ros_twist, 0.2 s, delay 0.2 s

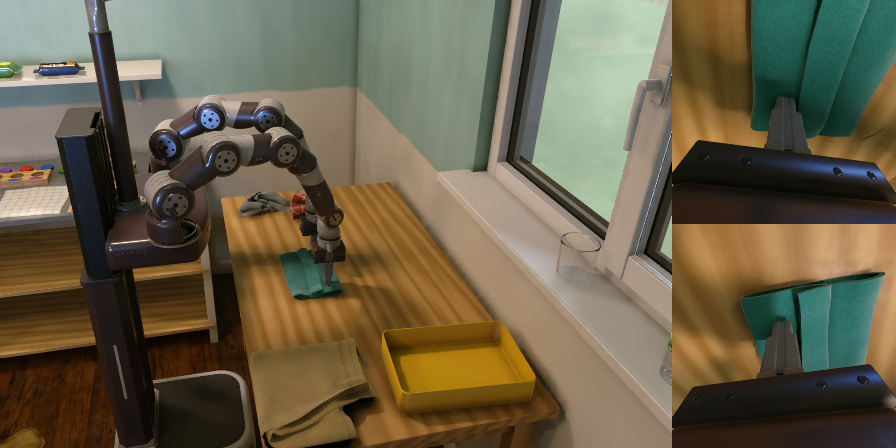R 482 -79 36, -3 0 -100, -100 0 3, 0. L 479 91 34, -3 0 -100, -100 0 3, 0. Base. Camera 145 -1558 1074, 21 85 -49, 97 -23 1

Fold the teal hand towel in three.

right_twist: {linear: {x: -0.001, y: -0.001, z: -0.004}, angular: {x: 0.00, y: 0.00, z: 0.00}}
right_gripper: {position: 0.000}
left_twist: {linear: {x: -0.001, y: 0.002, z: -0.008}, angular: {x: 0.00, y: 0.00, z: 0.00}}
left_gripper: {position: 0.000}
cmd_vel: {linear: {x: 0.000, y: 0.000}, angular: {z: 0.00}}
